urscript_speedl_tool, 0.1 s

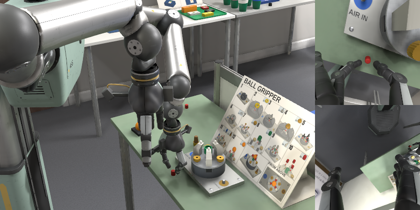R -42 501 792, 0 100 0, 5 0 100, 126, tips 0 -75 145, 23 74 147, 0 74 147, -23 74 147. L 15 863 1181, -1 100 0, 67 1 -74, 27, tips 0 23 145, 23 -103 129, 0 -21 147, -23 -103 129. Base. Camera 897, -2 46 89, 100 4 0

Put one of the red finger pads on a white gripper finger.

speedl(in_tool([0.000, 0.000, 0.000, 0.00, 0.00, 0.00]), a=5) # right
rq_move(0) # right
set_thumb([0.000, 0.000, 0.000]) # right
set_index([0.000, 0.000, 0.000]) # right
set_middle([0.000, 0.000, 0.000]) # right
set_ring([0.000, 0.000, 0.000]) # right
speedl(in_tool([-0.006, 0.006, 0.047, 0.00, 0.00, 0.00]), a=5) # left
rq_move(201) # left
set_thumb([0.000, 0.000, 0.000]) # left
set_index([0.000, 0.000, 0.000]) # left
set_middle([0.000, 0.000, 0.000]) # left
set_ring([0.000, 0.000, 0.000]) # left
set_base([0.000, 0.000, 0.00])
